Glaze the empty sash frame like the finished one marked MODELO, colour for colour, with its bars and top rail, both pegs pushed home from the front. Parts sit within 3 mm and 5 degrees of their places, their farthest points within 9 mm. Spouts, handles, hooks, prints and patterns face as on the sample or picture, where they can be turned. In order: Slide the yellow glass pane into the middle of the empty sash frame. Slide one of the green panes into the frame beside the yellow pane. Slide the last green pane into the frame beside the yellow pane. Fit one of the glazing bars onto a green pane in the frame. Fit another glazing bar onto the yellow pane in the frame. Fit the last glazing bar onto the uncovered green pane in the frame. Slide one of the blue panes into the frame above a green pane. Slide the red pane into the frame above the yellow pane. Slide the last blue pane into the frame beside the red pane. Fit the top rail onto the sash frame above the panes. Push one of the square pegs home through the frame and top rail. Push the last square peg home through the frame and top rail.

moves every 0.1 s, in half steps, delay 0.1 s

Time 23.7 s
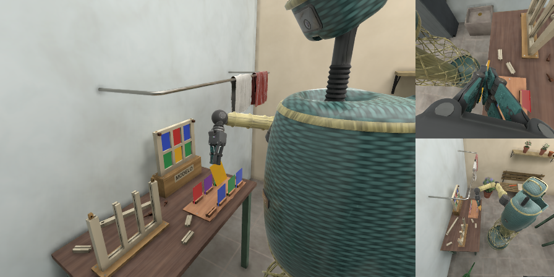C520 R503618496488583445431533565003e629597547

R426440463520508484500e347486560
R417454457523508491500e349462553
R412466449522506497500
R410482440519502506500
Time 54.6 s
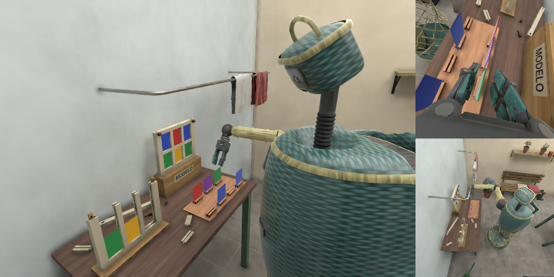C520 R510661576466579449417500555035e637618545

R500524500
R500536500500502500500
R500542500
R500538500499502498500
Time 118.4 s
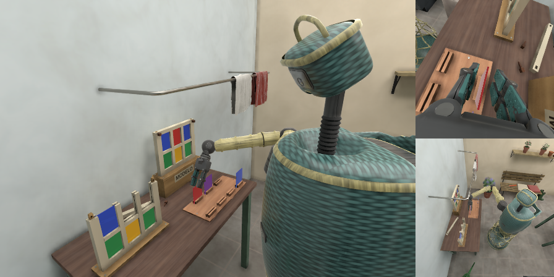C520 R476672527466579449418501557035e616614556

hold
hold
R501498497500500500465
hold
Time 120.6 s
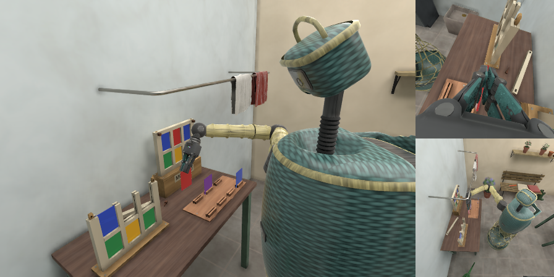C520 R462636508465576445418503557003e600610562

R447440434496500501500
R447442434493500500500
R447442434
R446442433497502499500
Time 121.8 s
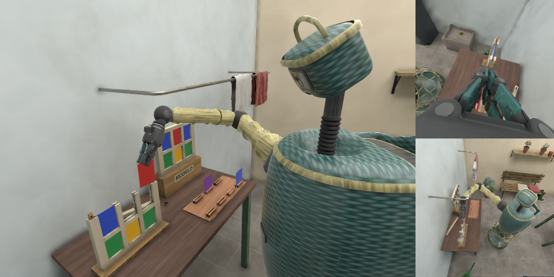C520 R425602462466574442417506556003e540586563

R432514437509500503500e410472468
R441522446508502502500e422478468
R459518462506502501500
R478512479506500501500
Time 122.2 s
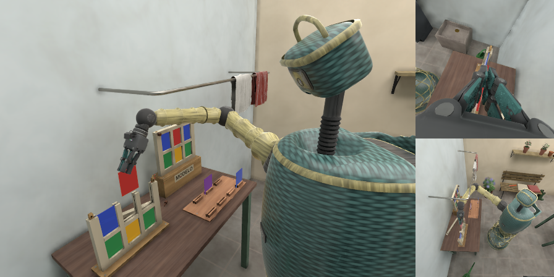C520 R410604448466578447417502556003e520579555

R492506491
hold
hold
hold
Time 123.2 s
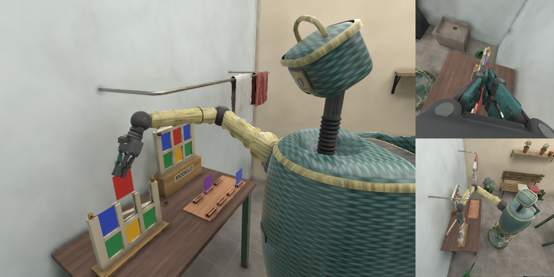C520 R407606446466579449417500556003e516578554

hold
hold
R501502497
R499508496499500498500
R499514496
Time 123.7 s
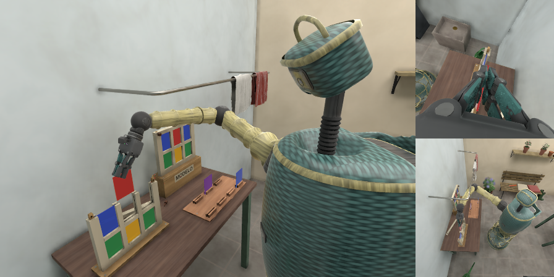C520 R407606446466579449417500556003e516578554

R501516497
R502516499
R502514499
R502508499
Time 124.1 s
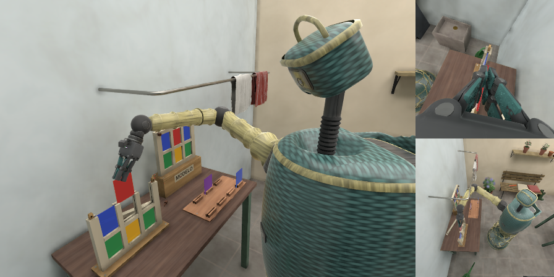C520 R406610446466579449417501556003e516579554

hold
hold
R502510499
R501524497
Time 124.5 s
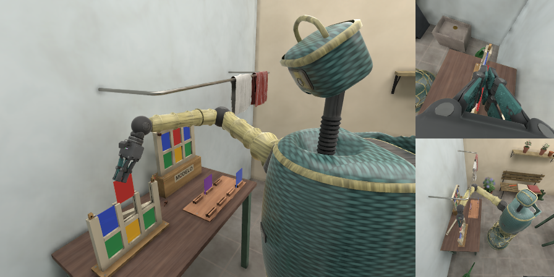C520 R407611446466579449417501556003e516579554

R501542497
R502558499
R502568499
R502568499
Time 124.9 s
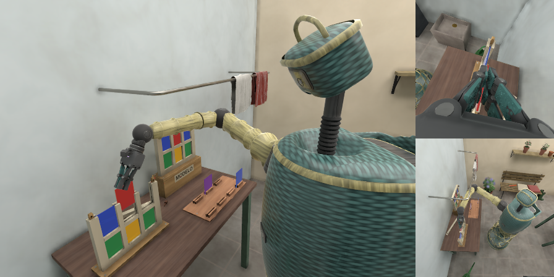C520 R406622446466579449417500556003e517582554

R503560498
R503546498
R503532498
R503520498
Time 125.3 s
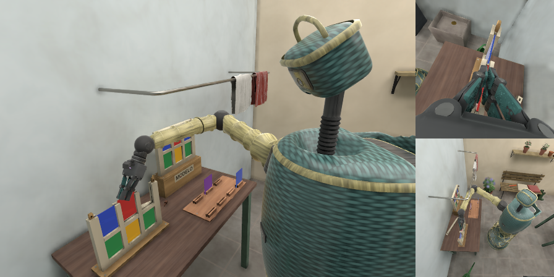C520 R406634446466579449417501556003e517585555

R503508498
hold
hold
R502498496502498499518
hold
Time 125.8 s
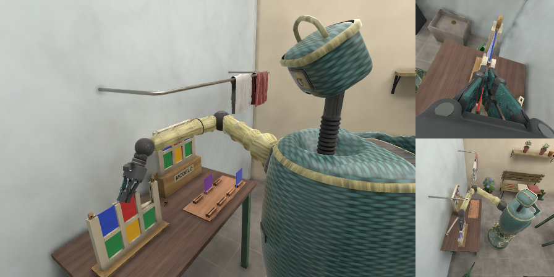C520 R406636446466579449417501556003e517586555

hold
R502498499
hold
R502488503
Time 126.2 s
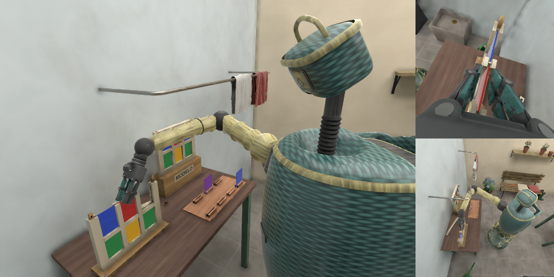C520 R407636446467579449417501555024e516585554

R506474508
R517452517498500501500
R532438529498498504500
R556446539495490506500
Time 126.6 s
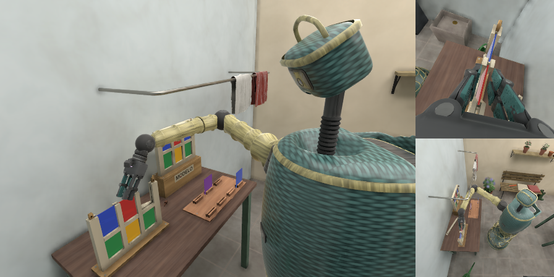C520 R409629449466579448417500555024e523585557

R578462546492484510511
R587478549490482514500
R590488550491482516500
R588502554495482513500
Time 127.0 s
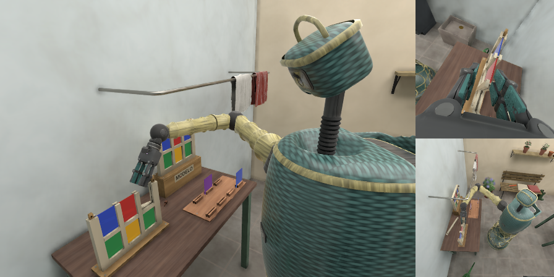C520 R426621459465572440411495546035e547592564

R585514556499482513500
R578530560505484514500
R573542564509486513500
R567552566511488509500e600526497
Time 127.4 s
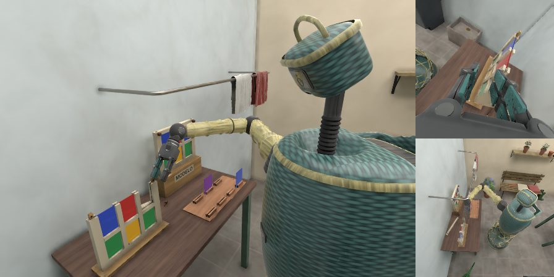C520 R444626473465569437408484535035e572601566

R561556564515490507500
R560558566515492507500
R559556568512492506500
R559552571511494505500
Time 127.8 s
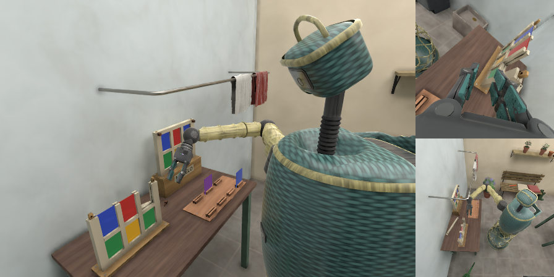C520 R456636486464572441407476528035e588604565

R559550571509496503500
R559544571507498500500e583514476
R561542574e579510474
R562536576
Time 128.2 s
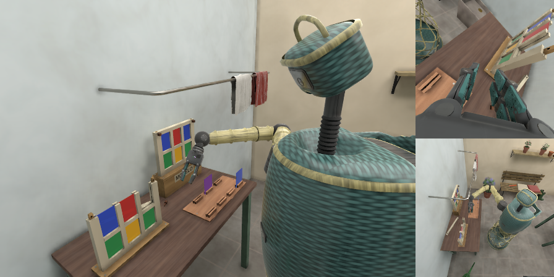C520 R469647502463574444407472523035e607609560

R563532578501502497500
R565526577498504494500
R565522577496506491500
R567516576494506487500e551500475
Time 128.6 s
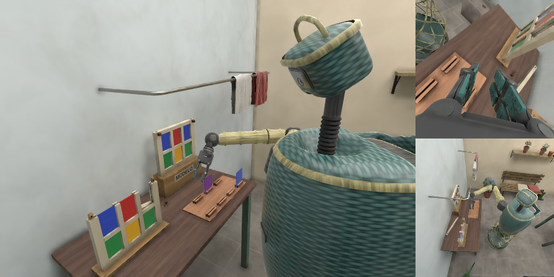C520 R483655519464575444407473525035e624613553

R569510576491508487500e546494475
R573508574491510487500
R577506569493512486500
R581506565495512486500
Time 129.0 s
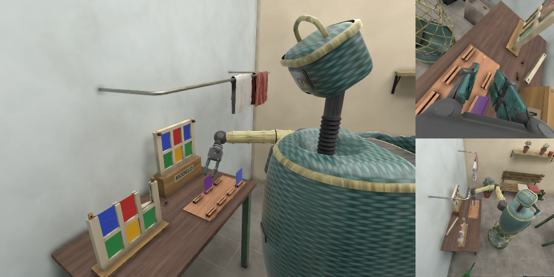C520 R500658539467574441407485533035e638613545

R584504561498512487500e551488468
R586504557499514488500e549484466
R585504556500516490500e550486463
R588504554500516490500e547488463
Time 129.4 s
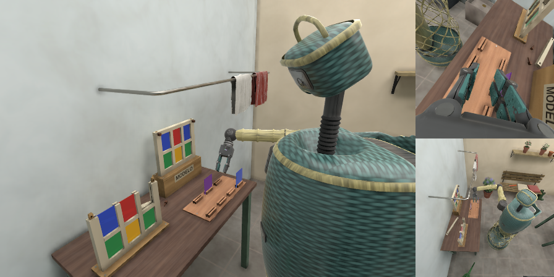C520 R516660551468575443409493541035e647612539

R588504551500514490500e547484463
R581504546502514492500
R570502542503514493500
R551502528501510494500
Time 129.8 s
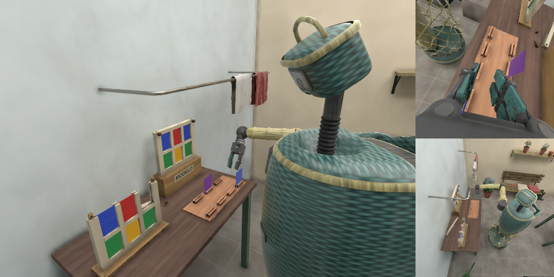C520 R535661563466577447414498552035e658609530

R531502517
R513502508
hold
hold
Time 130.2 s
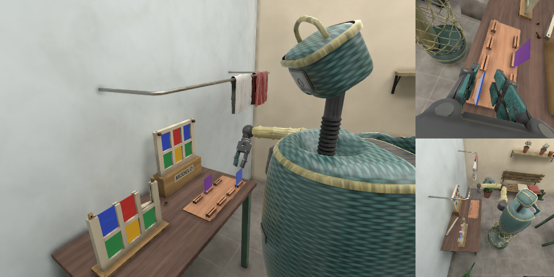C520 R543661568465578448417500556035e661609527

hold
R501498497502502499500
hold
R499504496
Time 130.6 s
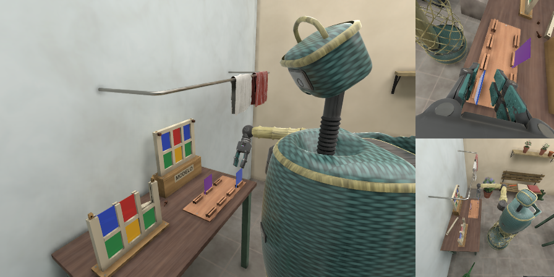C520 R543662568465579449417500556035e661609527

R499516496
R501528497
R499538498e497506502
R497540499
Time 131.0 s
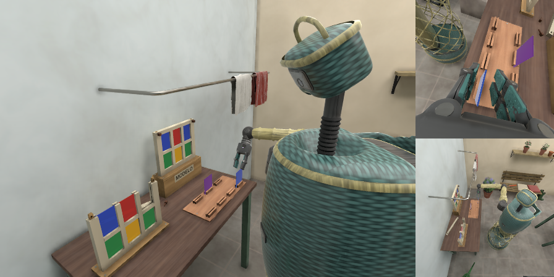C520 R544665568466579449417500556035e661610527

R500536500500502500500
R502522499
R502506499
hold
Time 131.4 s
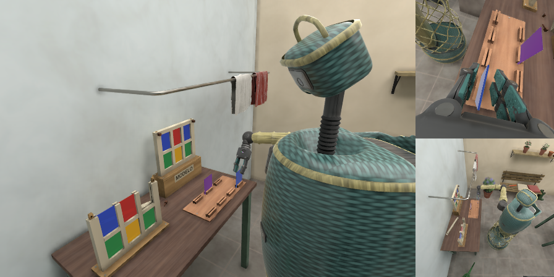C520 R543673568465579449418500557035e661612527

R499498496502500499465
hold
hold
hold
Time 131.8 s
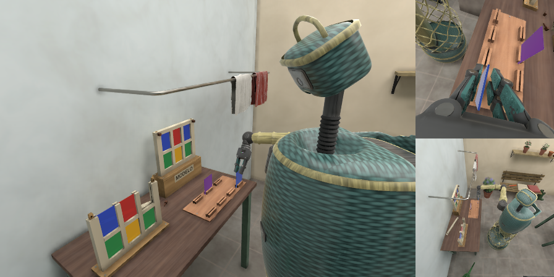C520 R543673568465579450418500557009e661611527

hold
hold
R499486498
R498470497
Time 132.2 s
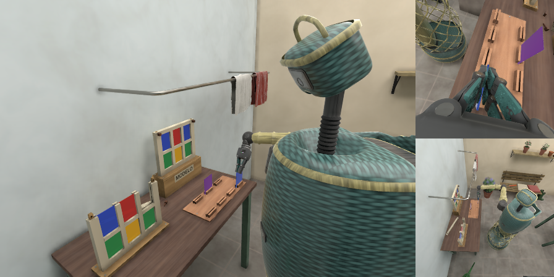C520 R543673568465579450418500557003e661611527

R489450491498498497500
R474436484497498495500
R454430471494498492500e469462533
R436432459492496488500e456458545
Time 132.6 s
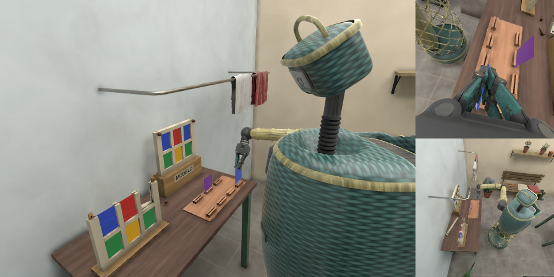C520 R539661565468579448417503556003e658605531

R428434455493496486500e443470551
R427436453493496486500e444474549
R430440451492496488500
R430444448492496491500
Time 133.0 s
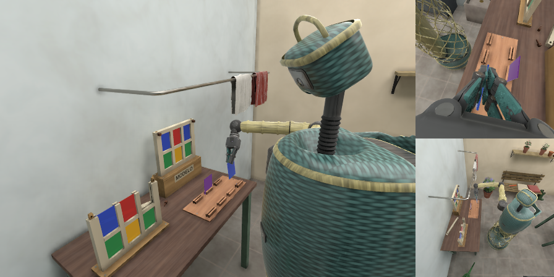C520 R524647555478579443417515553003e646599541

R430446444494498495500
R431448438496500498500e454488532
R433450432e460490527
R436454428497502502500e461498524
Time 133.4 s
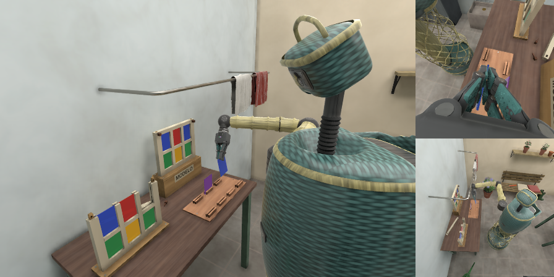C520 R509636543483578440417521551003e635596548

R437456422498504504500e463502523
R437456419499504506500e460502523
R438458421499502506500e457502525
R438458421499502506500e449500525
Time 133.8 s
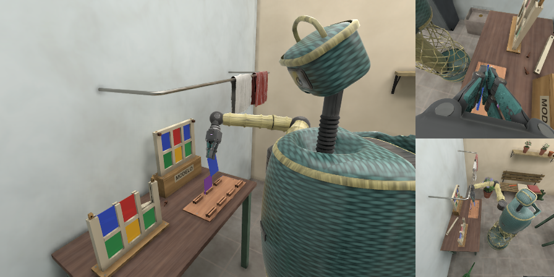C520 R495626527480577439417519552003e625596554

R437458419498502504500e443500527
R437458422498504504500e438496526
R438460424497504502500
R438462424497502502500
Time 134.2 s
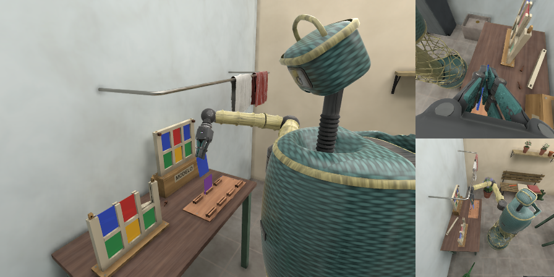C520 R483618511477576439418518554003e614596558

R436464425494502502500
R436462428494504502500
R435464431494504502500
R433464432494504502500
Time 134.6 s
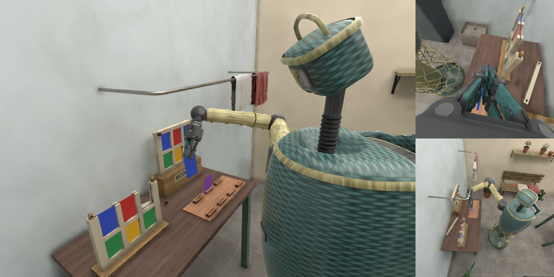C520 R470610494476574437418519554003e596595563

R428468431
R423474431499502503500
R416484439503502505500
R410492448507502507500
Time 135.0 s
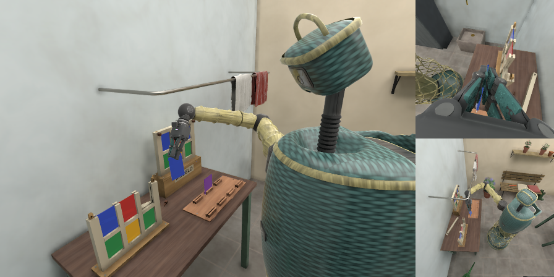C520 R452603478474572436419520556003e567594566

R404502457512500511500e391498493
R403510465515498511500e391502490
R410516475515500511500e402504485
R419516481516500513500
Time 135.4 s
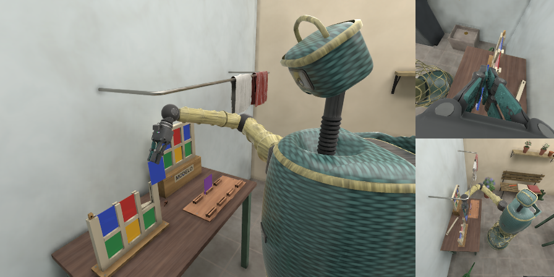C520 R434603469470576442418511556003e549593565

R445512487514500510500
R467506494509500506500
R484504499
hold
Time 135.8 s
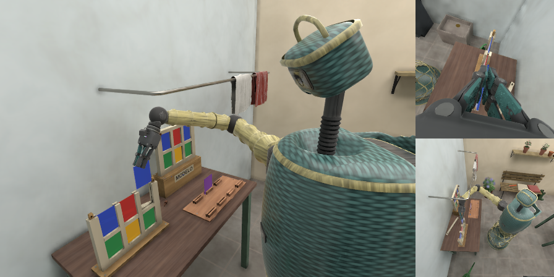C520 R421606466466579448417501556003e535593562

hold
hold
R501504497502498499500
R502510499
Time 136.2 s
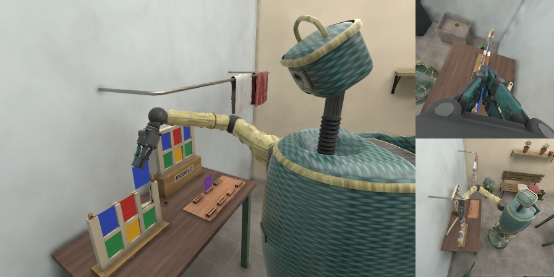C520 R420606466466579449417500556003e535594562

R500514500
R500516500
R501522497
R501530497
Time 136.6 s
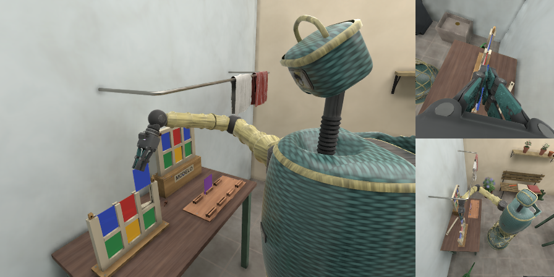C520 R420611466466579449417500556003e535594562

R502546499
R503560501
R502568499
R502572499
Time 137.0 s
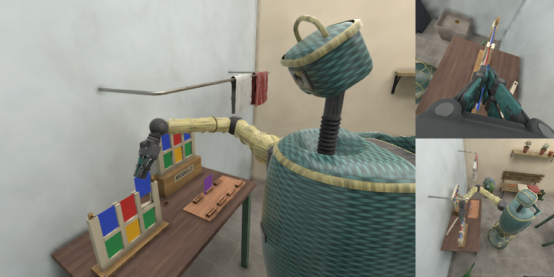C520 R420623466466579449417500556003e538596562

R502564499
R502550499
R502536499
R502522499
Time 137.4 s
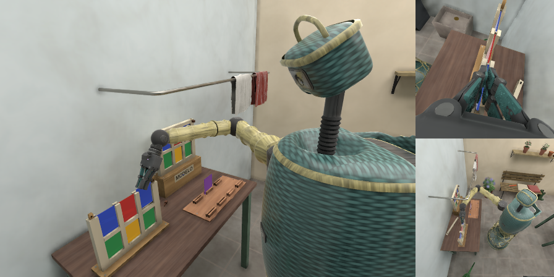C520 R420634466466579449417500556003e539597563

R502508496
hold
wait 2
R501500497500500500518
hold
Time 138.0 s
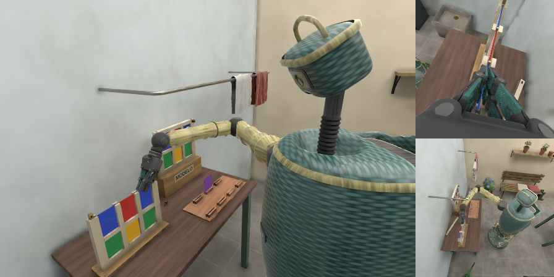C520 R420636466466579449417500556003e539598563

hold
hold
R503494501
R505484504
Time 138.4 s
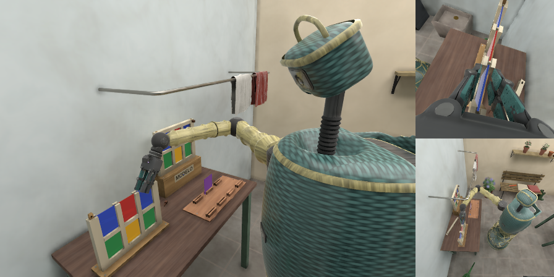C520 R420637466466579449417500556024e539598563

R508464512
R510442522
R494436533500504500500
R462442543499512503500
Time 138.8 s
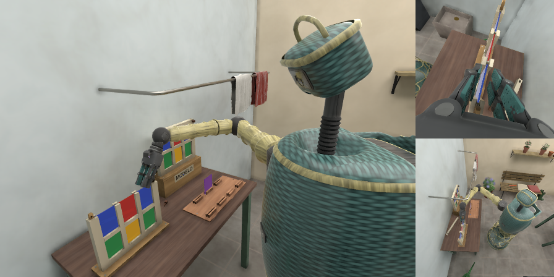C520 R421627470465579449417500556024e542596563

R435472547499516506500e482504498
R424514545500516507500e475510495
R428548540501514509536e478512493
R436568534504514509500e481514494
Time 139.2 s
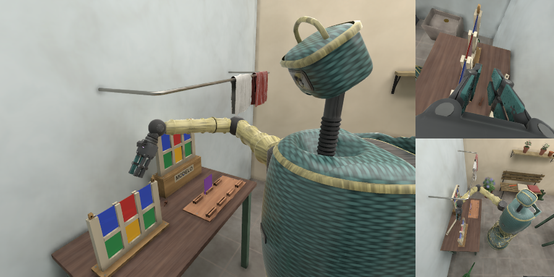C520 R409623479458577452423498564024e538597563

R445580526506512508500e485518496
R455590519507512507500
R462594519507512507500
R466596518505510507500
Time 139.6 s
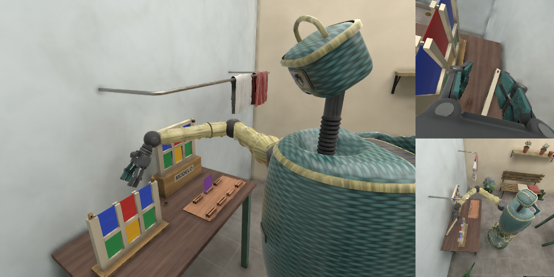C520 R397640485450576459430492570060e534600561

R467592523501508504500
R467592530497508499500
R467592533494508499500e480528492
R466590535492508498500
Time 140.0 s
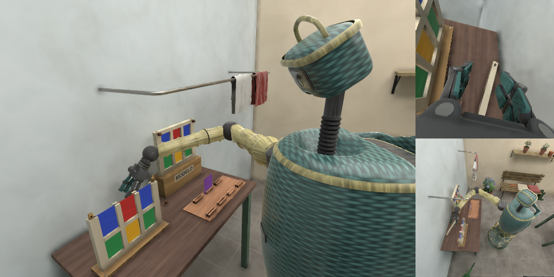C520 R389660491446575462434490575060e530604560

R467584537491506497500
R469572533491506497500
R478558528493504497500
R485538517494502499500
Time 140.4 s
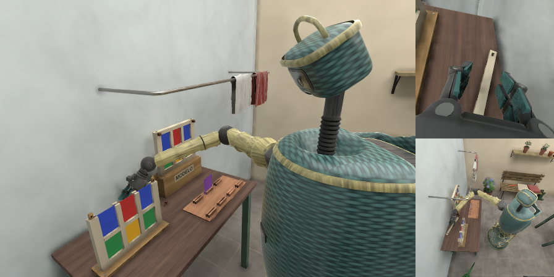C520 R380680499446574459438498579060e523611557

R494520509497502499500
R499506503
hold
hold
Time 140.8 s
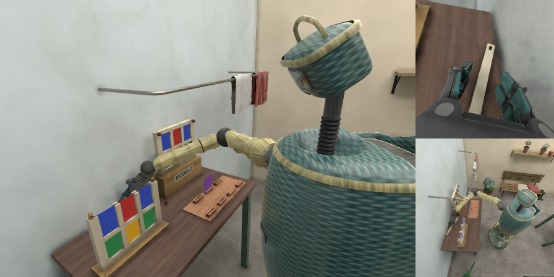C520 R379684501446573458439500579060e522612557

R499508498
R499520498
R500532500
R500538500500502500500
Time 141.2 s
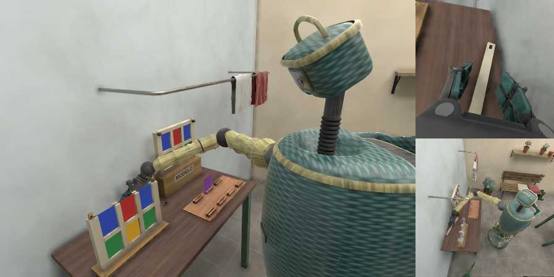C520 R378686501446573458439500579060e522612556

R501534497
R501524497
R500512500
hold
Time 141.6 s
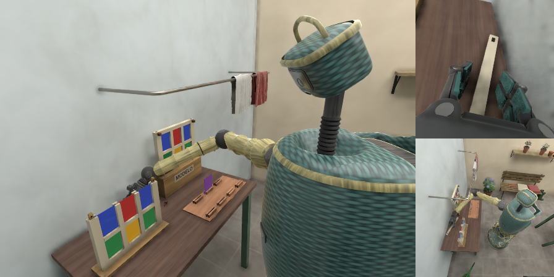C520 R378694501446573459440500580060e520615556

hold
R502498499500500500460
R501498497500500500460
R499500498502500499460
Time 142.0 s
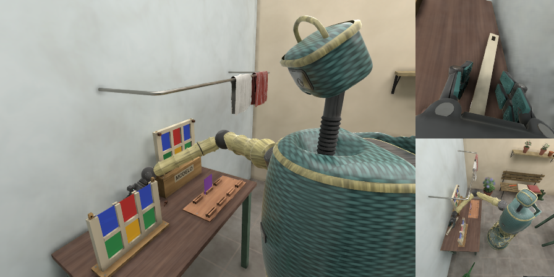C520 R378694502446573459440500580046e520615555

R500500500502500499466
Re504510499
hold
hold
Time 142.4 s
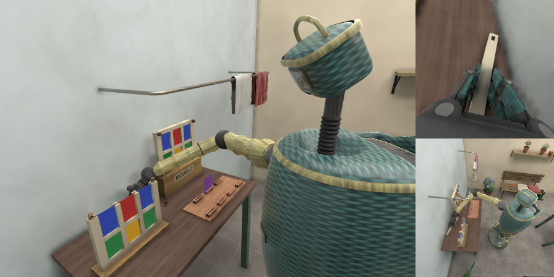C520 R378694502446573459440500580025e521616555

hold
R501488497
R501472494501500502500
R505450482505500504500
